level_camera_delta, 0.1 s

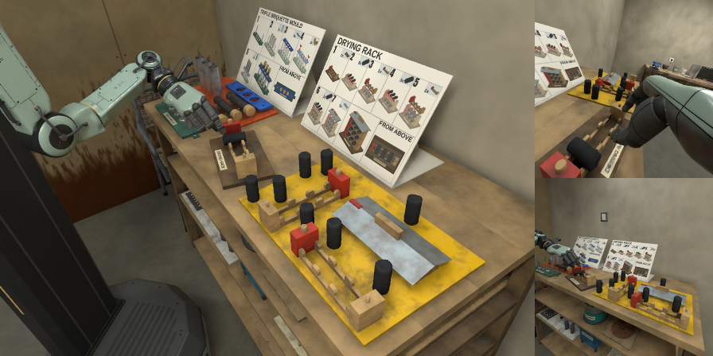R -190 533 941, 51 86 -7, 41 -32 -85, 28, tips 20 23 149, 20 89 150, 8 52 89, -14 48 79. Base. Camera 656, -6 61 79, 100 9 0

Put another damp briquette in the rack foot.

R531495479480493520501t500500500i500500500m500500500r500500500 B500500500
